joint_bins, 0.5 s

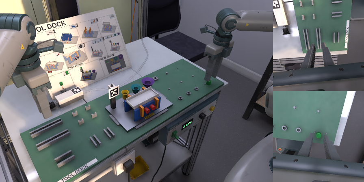R joints 140 58 -121 118 -62 90 52, 474 -337 917, 0 0 -100, 2 -100 0, 36. L joints 137 45 -117 88 -59 100 -48, 584 344 1015, 0 0 -100, -100 -8 0, 22. Torso joints 461. Base. Camera 60 400 1485, 60 -46 -65, -60 -80 2

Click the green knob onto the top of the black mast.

121 131 126 135 120 121 131 72 128 128 128 128 128 128 128 43 128 128 128 128
